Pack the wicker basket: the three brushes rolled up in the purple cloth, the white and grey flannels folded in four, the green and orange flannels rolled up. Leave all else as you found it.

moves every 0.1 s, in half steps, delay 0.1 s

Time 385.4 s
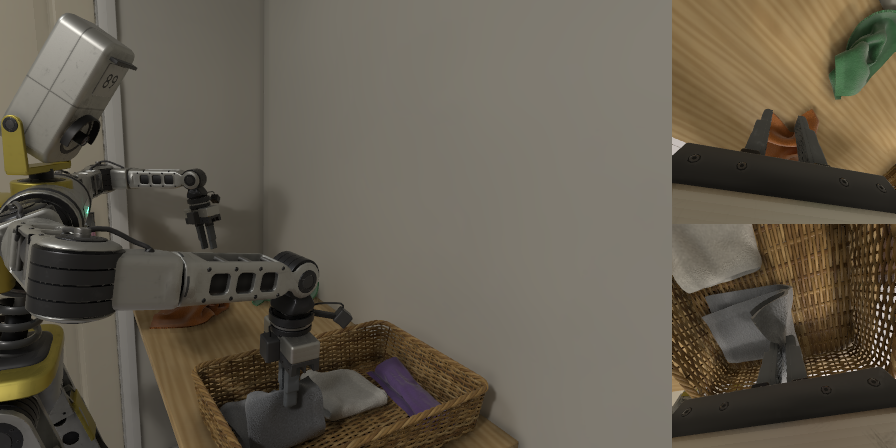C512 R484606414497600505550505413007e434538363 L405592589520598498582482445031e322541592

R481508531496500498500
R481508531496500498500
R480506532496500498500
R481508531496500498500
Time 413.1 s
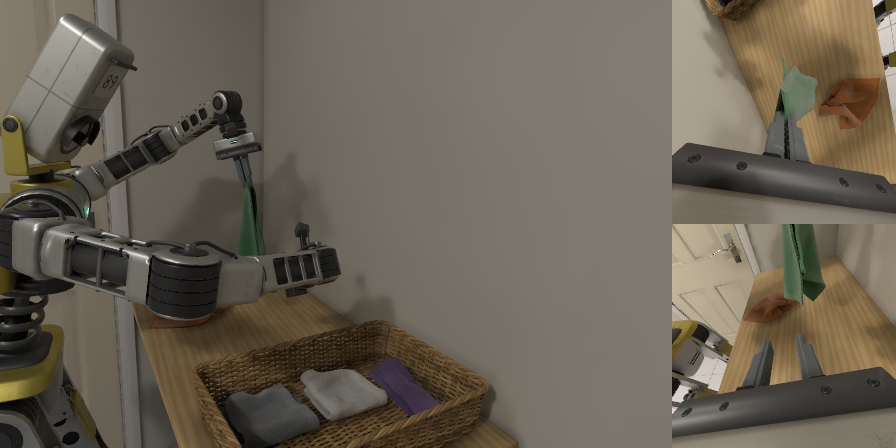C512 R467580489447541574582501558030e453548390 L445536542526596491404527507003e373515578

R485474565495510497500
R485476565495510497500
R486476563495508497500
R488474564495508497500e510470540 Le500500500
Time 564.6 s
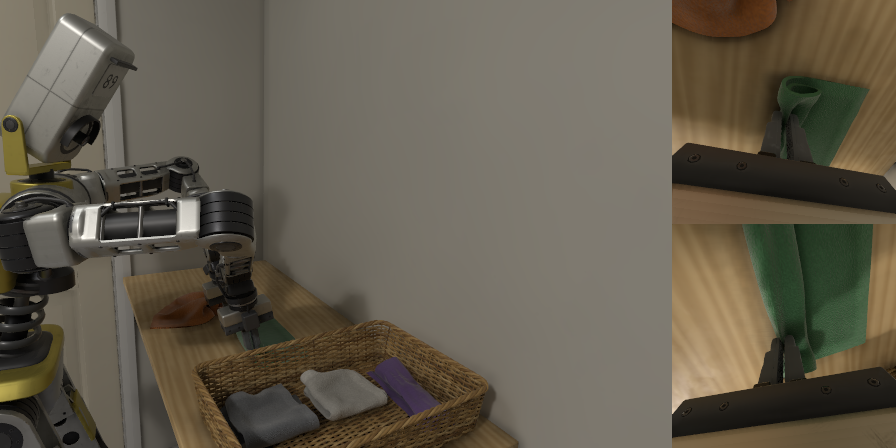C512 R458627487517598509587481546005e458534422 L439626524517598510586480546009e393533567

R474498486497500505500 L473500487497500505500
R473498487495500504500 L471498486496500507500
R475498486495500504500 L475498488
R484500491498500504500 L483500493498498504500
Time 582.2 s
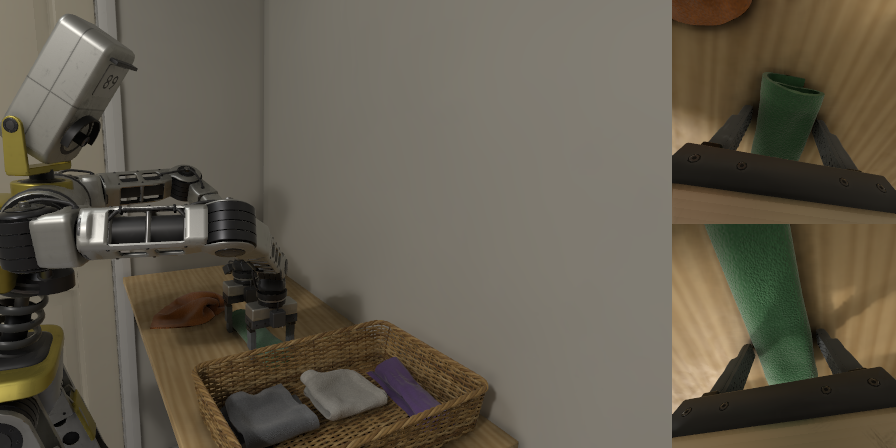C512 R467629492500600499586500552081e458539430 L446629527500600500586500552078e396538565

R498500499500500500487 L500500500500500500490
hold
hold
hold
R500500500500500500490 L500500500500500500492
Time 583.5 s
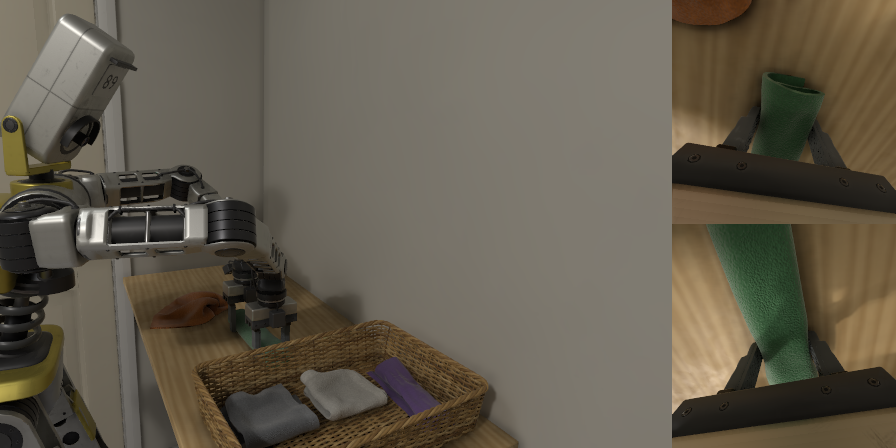C512 R467629492500600499586500552059e458539430 L446629527500600500586500552061e396538565

R500500500500500500497
hold
hold
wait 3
R500500500500500500503
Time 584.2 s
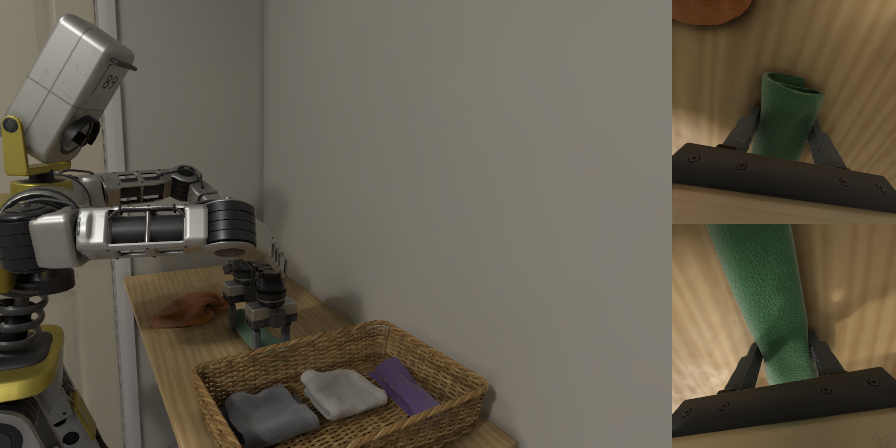C512 R467629492500600499586500552058e458539430 L446629527500600500586500552061e396538565

hold
hold
R500500500500500500497
hold
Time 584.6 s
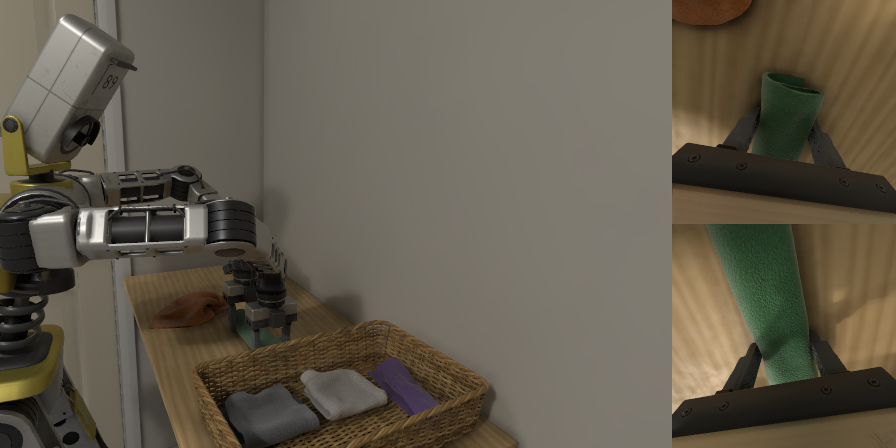C512 R467629492500600499586500552060e458539430 L446629527500600500586500552061e396538565

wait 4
R500500500500500500503
hold
hold
R500500500500500500497
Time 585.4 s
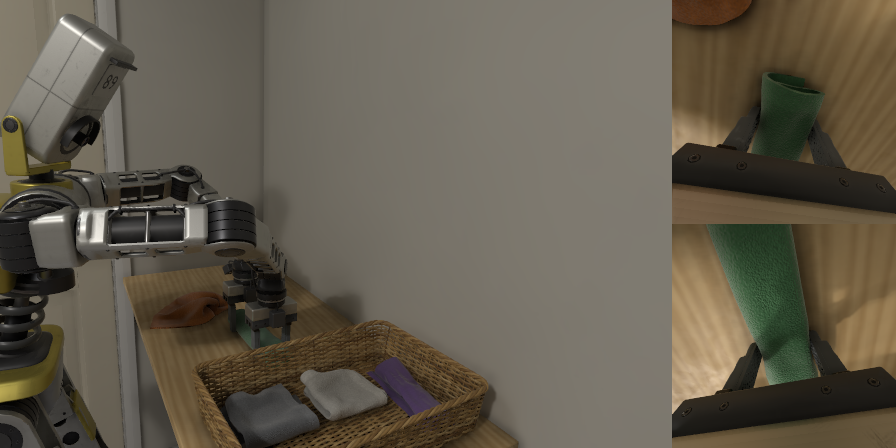C512 R467629492500600499586500552061e458539430 L446629527500600500586500552061e396538565

hold
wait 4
R500500500500500500503
hold
hold
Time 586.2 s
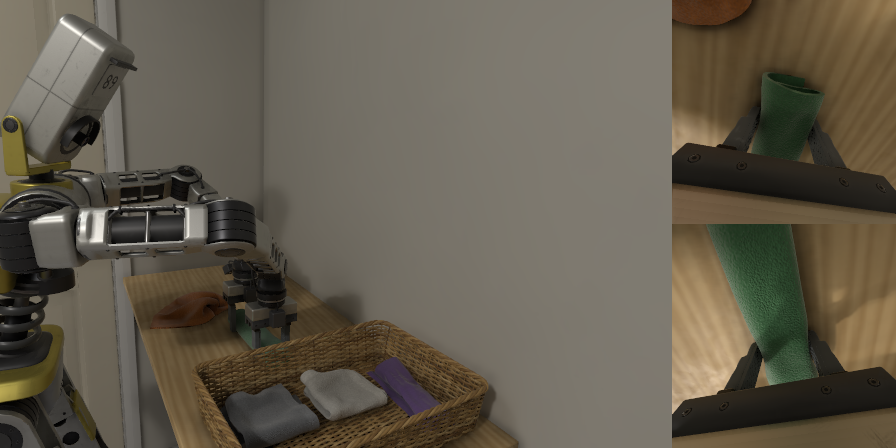C512 R467629492500600499586500552058e458539430 L446629527500600500586500552061e396538565

R500500500500500500497
hold
hold
hold
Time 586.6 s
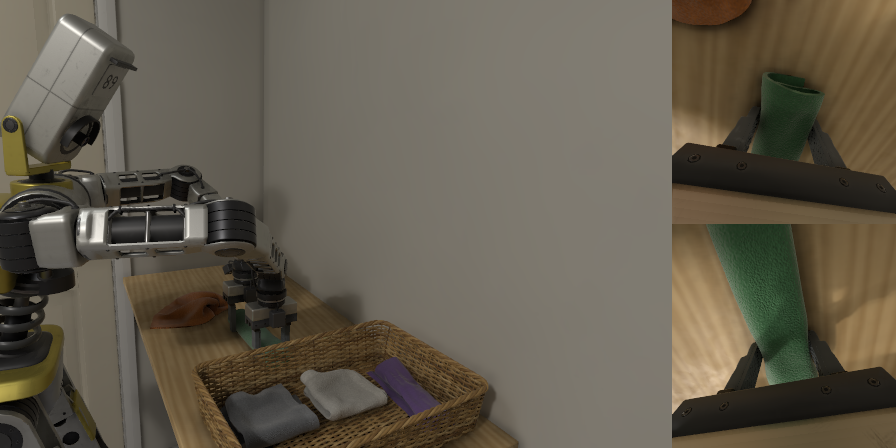C512 R467629492500600499586500552058e458539430 L446629527500600500586500552061e396538565

hold
hold
R500500500500500500503
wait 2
R500500500500500500497
hold
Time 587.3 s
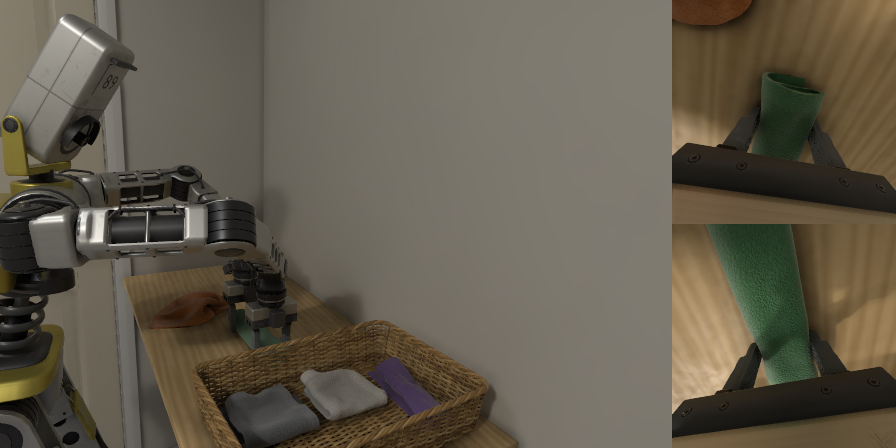C512 R467629492500600499586500552061e458539430 L446629527500600500586500552061e396538565

hold
hold
hold
R500500500500500500491 L500500500500500500490
L500500500500500500490
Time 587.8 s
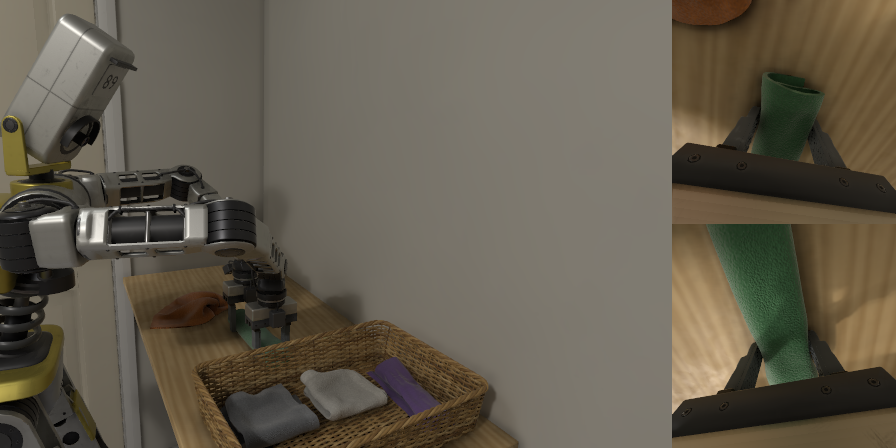C512 R467629492500600499586500552049e458539430 L446629527500600500586500552060e396538565

R500502500500500500503
hold
R500500500500500500490 L500500500500500500490
R500500500500500500490 L500500500500500500490
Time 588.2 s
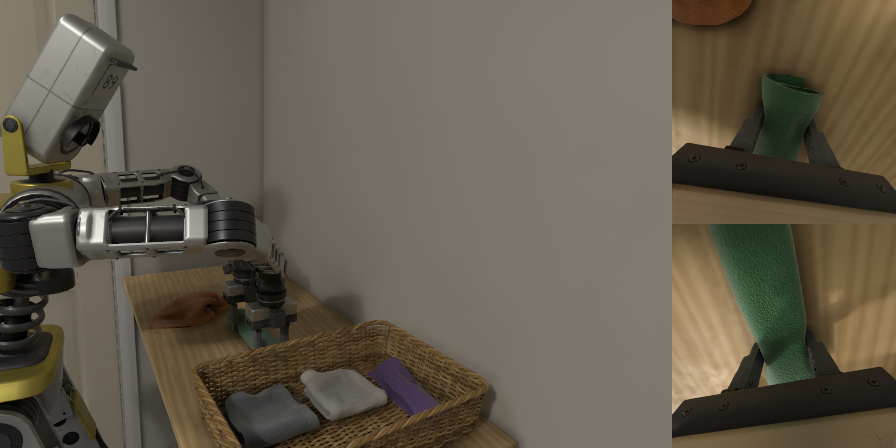C512 R467629492500600499586500552052e458539430 L446629527500600500586500552041e396538565

L500500500500500500503
hold
R500500500500500500491 L500500500500500500490
L500500500500500500490
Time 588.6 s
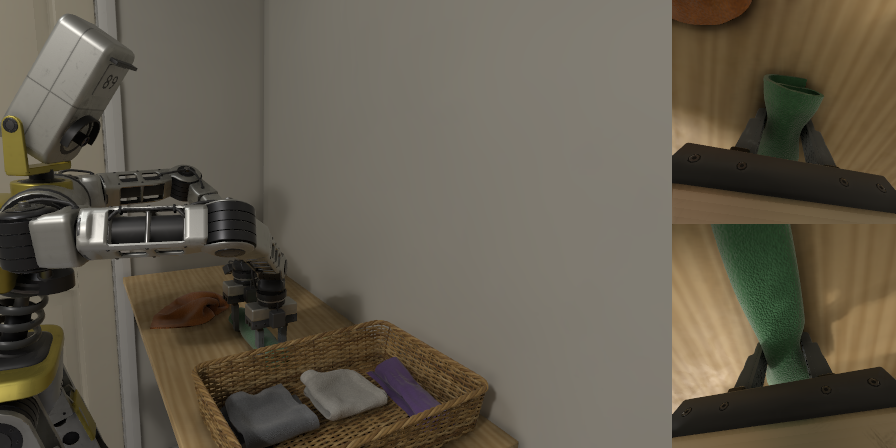C512 R467629492500600499586500552042e458539430 L446629527500600500586500552044e396538565

R500500500500500500490 L500500500500500500490
hold
hold
hold
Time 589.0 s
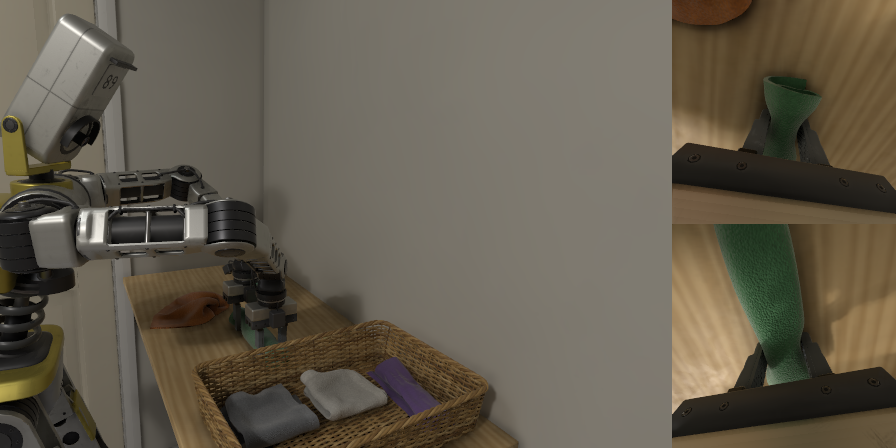C512 R467629492500600499586500552033e458539430 L446629527500600500586500552034e396538565

R500500500500500500504 L500500500500500500503
hold
R500500500500500500490 L500500500500500500491
R500500500500500500490 L500500500500500500490
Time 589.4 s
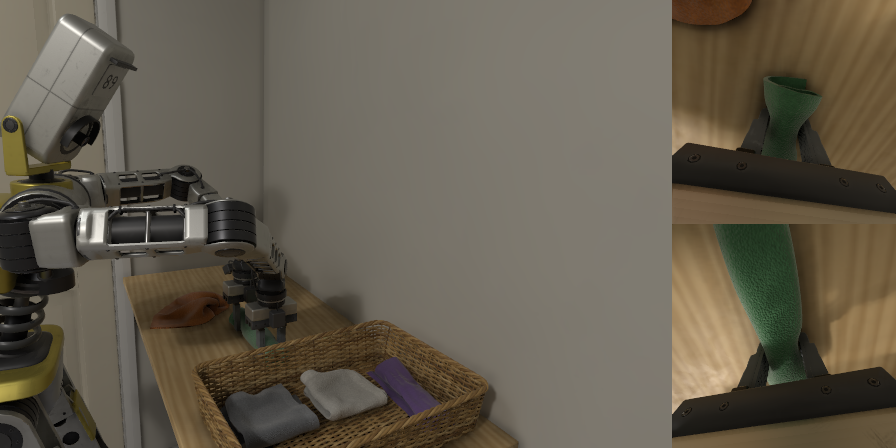C512 R467629492500600499586500552036e458539430 L446629527500600500586500552034e396538565

hold
hold
R501500498500500500490 L499502502500500500490
R501500498500500500490 L499502502500500500490
hold
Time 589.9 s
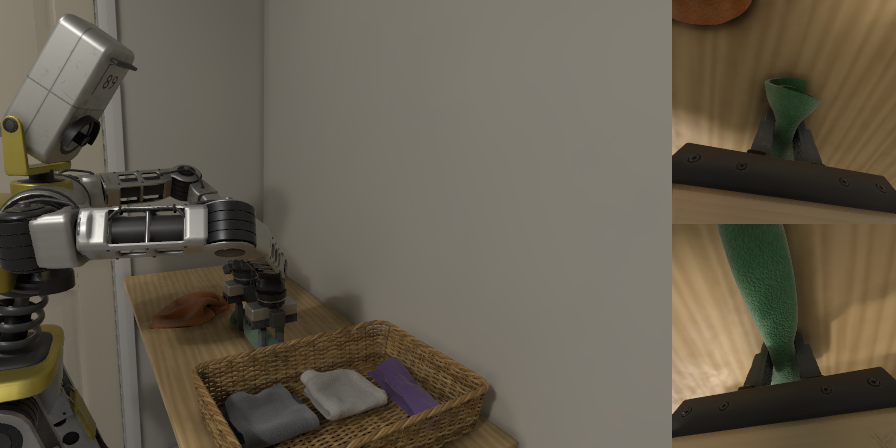C512 R467629492500600499586500552025e458539430 L446629527500600500586500552020e395538565

hold
R500502500500500500490 L500502500500500500490
R500502500500500500490 L500500500500500500490
R501504498500500500491 L499500502500500500492
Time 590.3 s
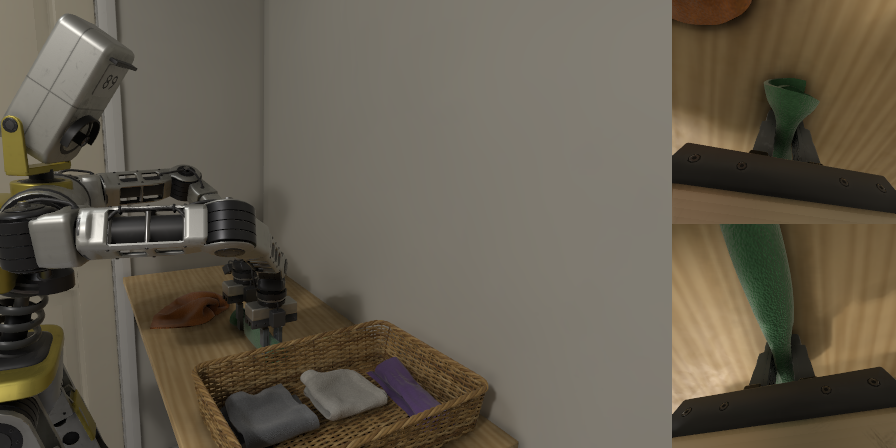C512 R467629492500600500586500552018e458538430 L446629527500600500586500552016e395538565

R501504498500500500491 L499502502500500500492
R499504497499500502491 L500502500500500500492
hold
hold
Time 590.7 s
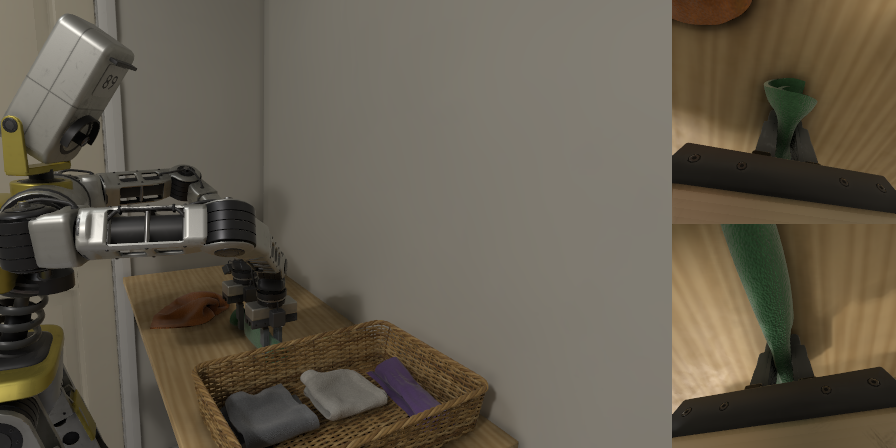C512 R467629492500600500586500552017e458538430 L446629527500600500586500552016e395538565

R501504498498500499500
hold
hold
R499486497 L501484503502500501500
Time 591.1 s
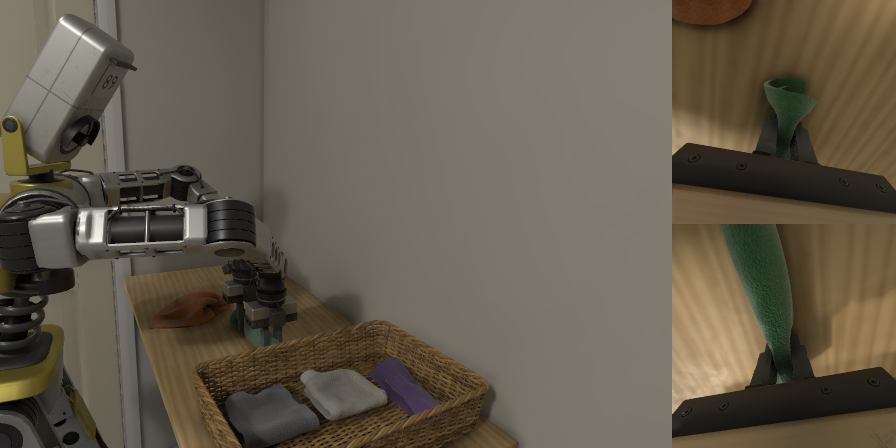C512 R467629492500600500586500551017e458538430 L446629527500600500586500552016e395538565

R499470497500498500500 L501466503
R501462498 L501458503
R502460501 L502458501
R500460504500504500500 L504462509500504500500
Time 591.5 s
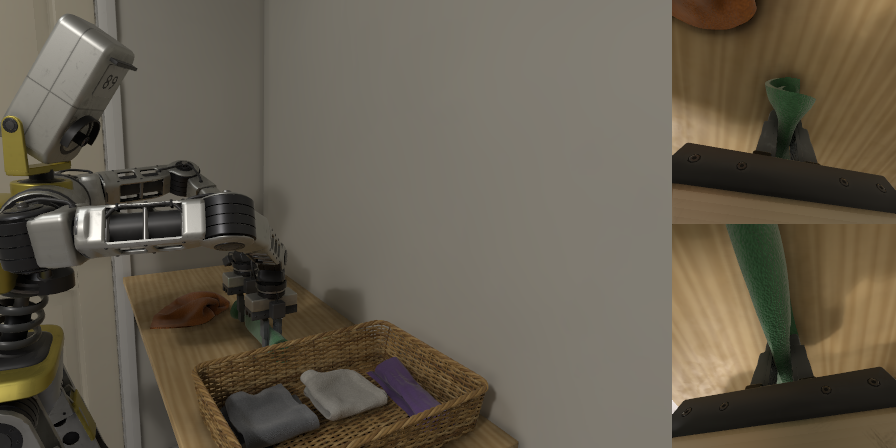C512 R467622492500600500585500552016e458535428 L446622528500600500586500552015e394535566

R500462509501508498500 L509462516501508498500e494476503
R499464513502512496500 L513464521502510496500
R500464516502514496500 L516466525503514495500
R499466518500514496500 L519466528503516495500
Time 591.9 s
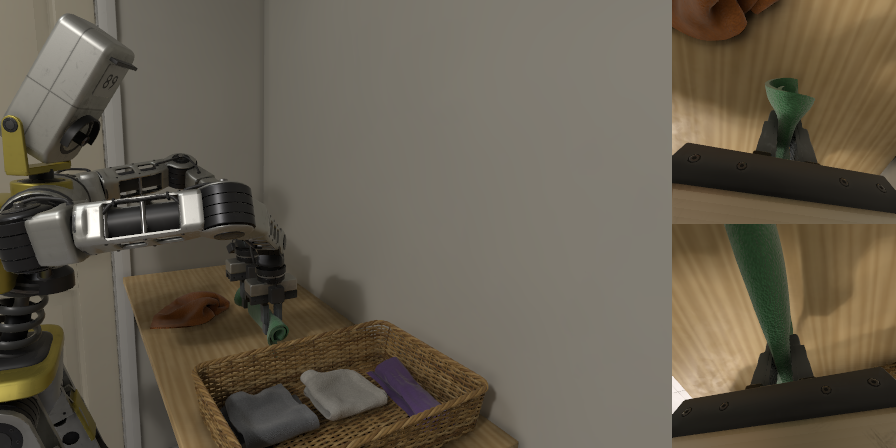C512 R467614494502600501589498546016e458531428 L448614531502600501589498546015e392530567

R498468520501514494500 L520466529503516495500
R497470521503516495500 L520470529503516495500
R497470521503516495500 L524470531503518495500
R499470522501518494500e489472519 L525470534503518495500
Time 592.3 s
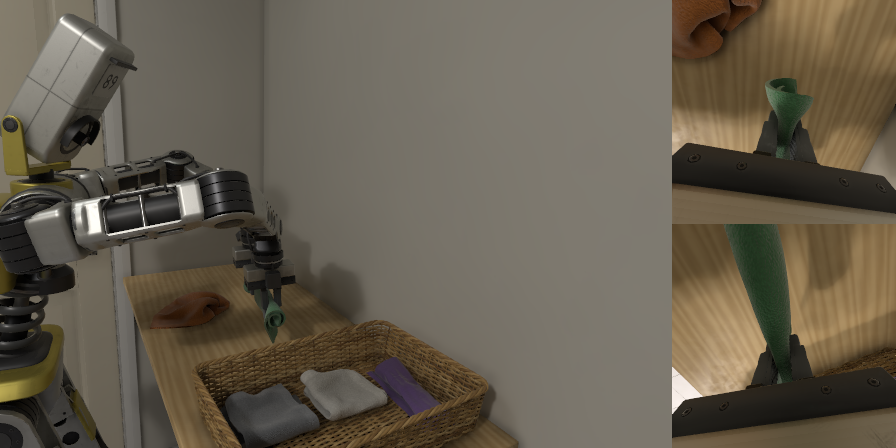C512 R467607499506600502593493535016e456527430 L452607537506600502593493535015e390528570

R498472524501518494500e489474524 L523472533504518493500
R497474526501520494493 L525474534502520492500
R498476529502520492494 L526476535502520492500
R498476529502520492495 L526478535502520492500
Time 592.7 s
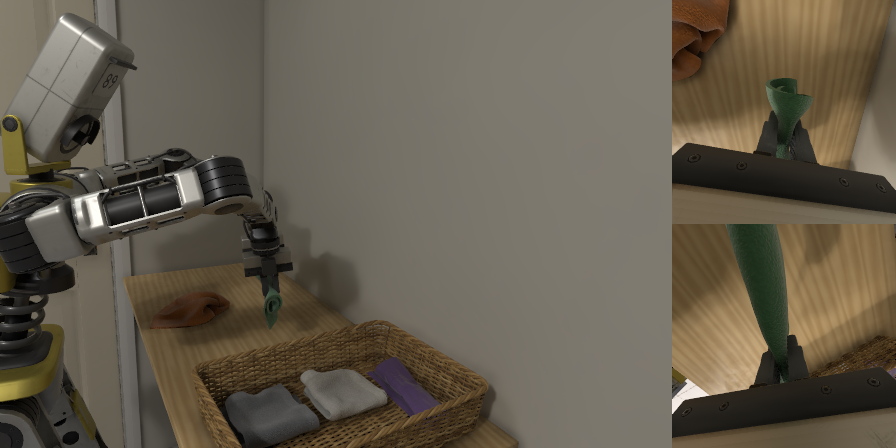C512 R466601504512599502597488521010e454522435 L458600545512599503597488521015e388527571

R497478530502522492495 L527478533502522492500
R497478530500522491500 L529478534500522491493
R498480533500522491500 L528482536500522491494e495500504
R497482535500524491500 L529484534500524491494
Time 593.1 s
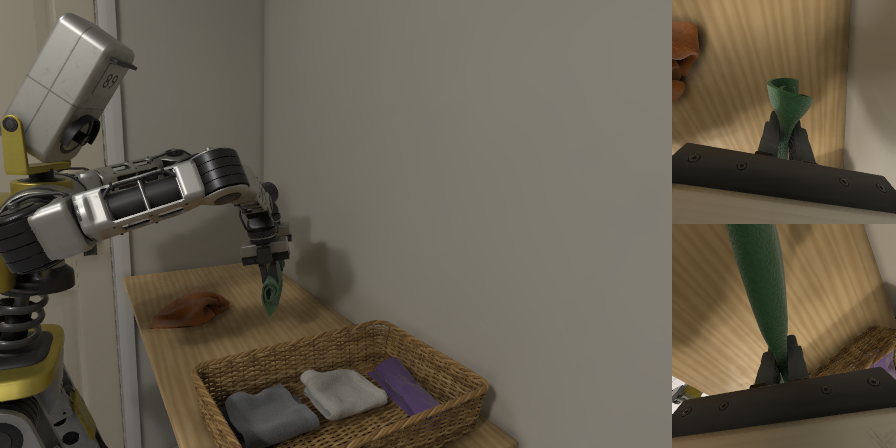C512 R465596511518598501598482505010e451519441 L464596552518598501598482505012e387528573

R497484535499524493500 L532482534500524491500
R497486535500524491500 L531486535500524491500
R498490537499524490500 L531488535500526491500
R497492539499524490500 L529492534499526490500
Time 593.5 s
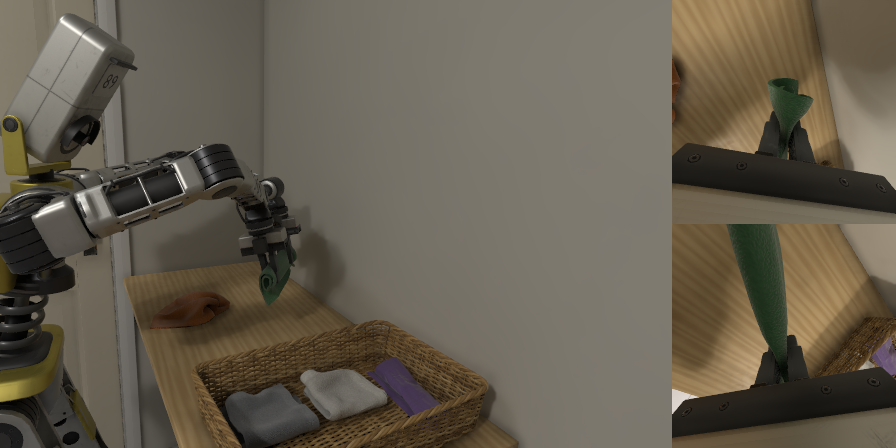C512 R465593519524597497596476488010e447518450 L470593560524597497596476488012e387529573

R498494537498524492500 L528494532499524490500
R499496522498516495500 L519498520
L508498507501506498500
hold
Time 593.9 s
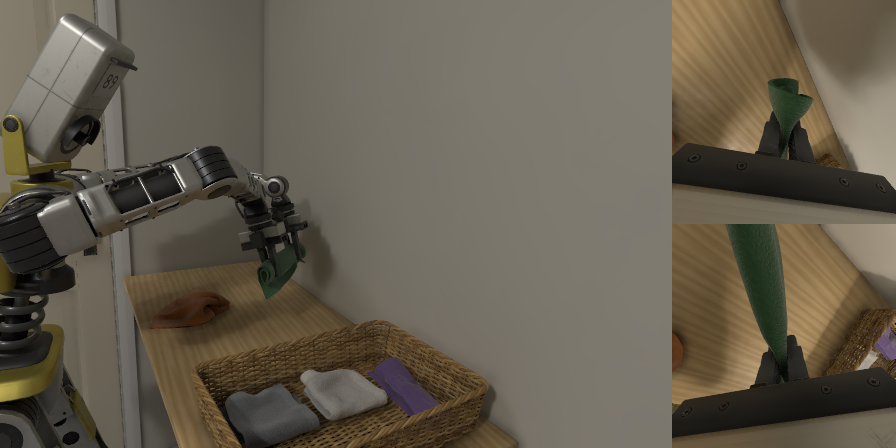C512 R464592525528596492593471476010e442519460 L475592565528596493593472477012e388533573

hold
hold
R500490500 L500490500
R500480500 L500478500
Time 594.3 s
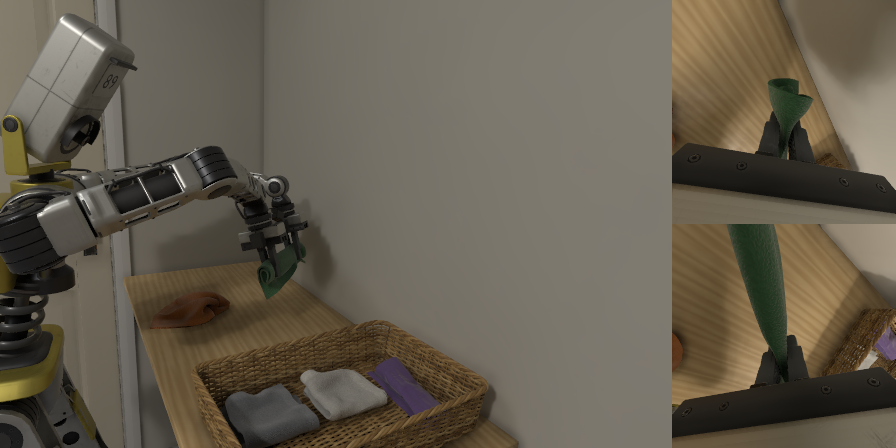C512 R464592525528596492593471476010e442519460 L475591565527596493593472476012e388533572

R500474500 L500472500
R500476500 L500476500
R501484498 L500486500
hold
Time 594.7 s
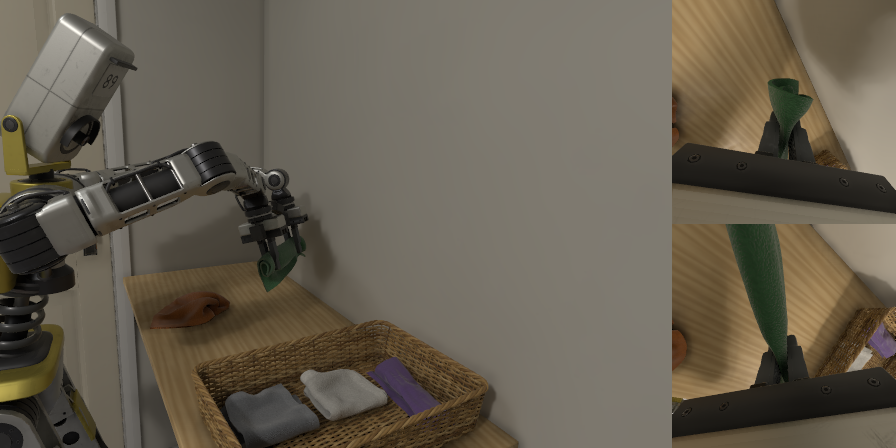C512 R464587525528596492593471476010e441517460 L475586565527596493593472476012e388531572

hold
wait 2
B494500500
B482500500
L498496499 B467500500
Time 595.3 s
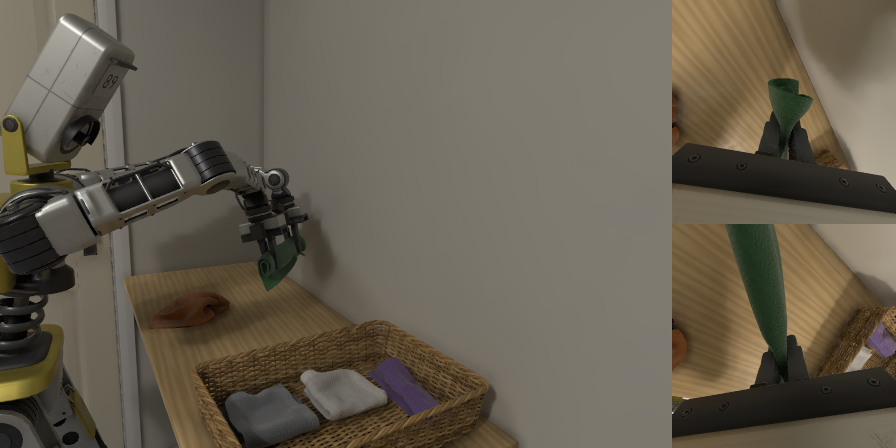C512 R464586525528596492593471476010e441517459 L475586565527596493593472476012e387531572

B454500500
B446500500
B444500500
B448500499
